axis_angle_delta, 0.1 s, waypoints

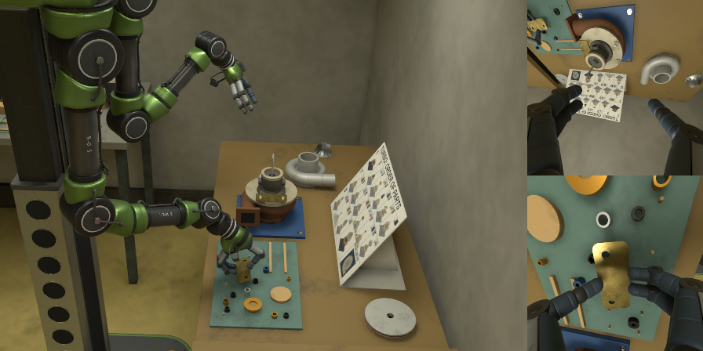R 408 -44 30, 17 2 -98, -98 -9 -18, 30, tips 0 -23 129, 12 23 131, -12 23 131. L 411 399 355, 51 -25 -82, 19 97 -18, 92, tips 0 56 145, 12 -54 147, -12 -54 147. Base. Camera 423 -1363 1184, 2 85 -53, 100 0 4

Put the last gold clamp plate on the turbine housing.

right position: 1.4 -0.9 0.4; rotation: 0.08 0.09 -0.99 12.6; gripper: 1.5; thumb: 0.0 0.6 -0.3; index: 0.0 -0.5 -0.2; middle: 0.0 -0.6 -0.2
left gripper: 9.3; thumb: 0.0 0.0 0.0; index: 0.0 0.0 0.0; middle: 0.0 0.0 0.0
base: 0.0 0.0 -0.1
